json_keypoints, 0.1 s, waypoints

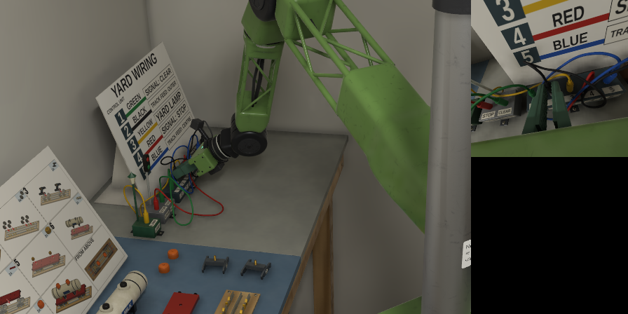R 1072 60 52, 59 60 -54, 71 -70 1, 10. Base. Camera -586 689 945, 81 -39 -44, -46 -88 -7
{"arm": {"points": [1001.3, -11.9, 117.0, 1061.7, 70.4, 52.2, 1083.3, 49.1, 52.3]}, "base": [0.0, 0.0, 0.000]}

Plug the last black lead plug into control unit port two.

{"arm": {"points": [1002.5, -12.7, 99.4, 1065.2, 66.8, 34.3, 1079.7, 52.8, 34.2]}, "base": [0.0, 0.0, -0.001]}
